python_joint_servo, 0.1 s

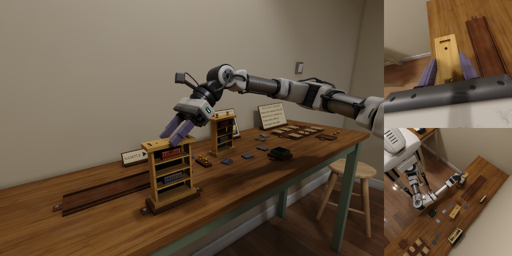R joints 35 95 -76 115 -72 51 -10, 641 339 999, 1 77 -64, 100 -1 0, 47. Torso joints 552. Base. Camera 222 537 1142, 82 -52 -25, -54 -84 -4
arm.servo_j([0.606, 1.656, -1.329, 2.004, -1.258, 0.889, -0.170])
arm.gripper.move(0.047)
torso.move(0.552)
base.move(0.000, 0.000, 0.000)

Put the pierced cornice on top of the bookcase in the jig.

arm.servo_j([0.607, 1.653, -1.336, 2.008, -1.264, 0.884, -0.170])
arm.gripper.move(0.037)
